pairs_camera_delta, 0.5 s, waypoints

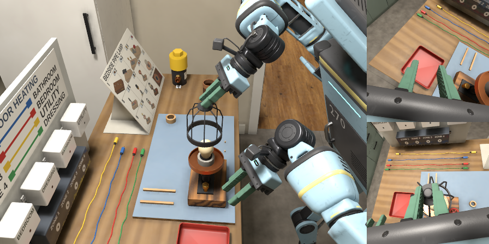R 59 -57 917, -67 63 41, -13 -63 76, 17. L 117 177 854, -65 68 33, -25 -61 75, 35. Base. Camera 927, -4 -77 -64

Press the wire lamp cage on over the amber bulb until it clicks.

R: position x=+2 y=+12 z=+4 rotation rx=-0.1 ry=+0.1 rz=+0.0 grip=-8 | L: position x=+0 y=+0 z=+1 | base forward=+0 left=+0 turn_left=+0.0
